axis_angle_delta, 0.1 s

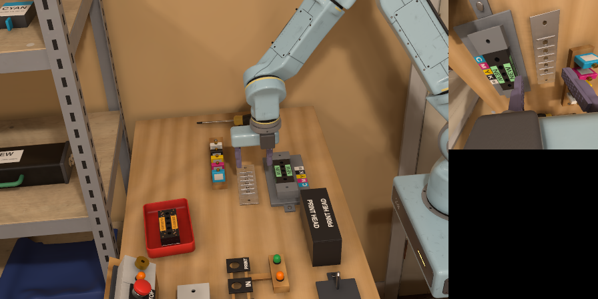R 489 -84 929, 0 0 -100, 100 0 0, 58. Base. Camera 592 1047 1755, -1 -82 -57, -100 5 -7

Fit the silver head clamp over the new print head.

position: 1.7 0.0 -0.7
base: 0.0 0.0 0.0
